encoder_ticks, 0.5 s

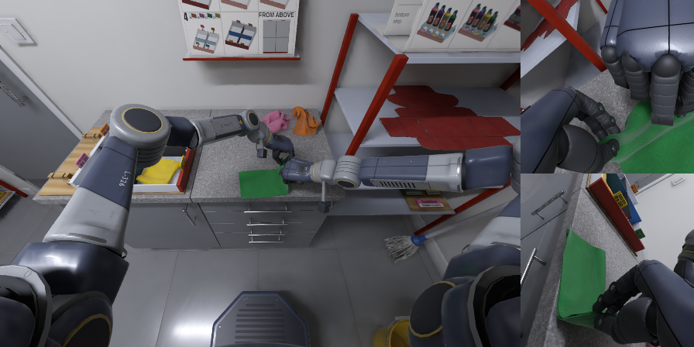R joints 45 93 -127 98 64 -2 -4, 514 -105 73, 40 6 -91, 26 95 17, 0, tips 15 38 125, 25 52 126, 5 54 126, -10 43 56, -22 42 51. L joints 0 87 -122 41 -23 40 111, 601 -90 72, 2 -10 -99, -19 98 -10, 0, tips 16 -42 123, 24 -56 125, 6 -56 124, -10 -43 56, -22 -42 51. Torso joints 650. Base. Head 0 52. Camera 110 -2 634, 61 0 -79, 0 -100 0
2557,3107,607,3162,2781,2026,2000,0,15,38,125,25,52,126,5,54,126,-10,43,56,-22,42,51,2045,3035,655,2516,1786,2508,3311,0,16,-42,123,24,-56,125,6,-56,124,-10,-43,56,-22,-42,51,650,0,0,2048,2048,2640

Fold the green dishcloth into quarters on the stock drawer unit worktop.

2459,3151,672,3185,2793,1875,2040,0,18,64,115,21,40,121,5,42,119,-10,43,56,-21,41,52,2165,3061,685,2630,1795,2498,3265,0,17,-56,117,22,-47,121,6,-49,121,-10,-43,56,-21,-41,52,650,0,0,2048,2047,2640
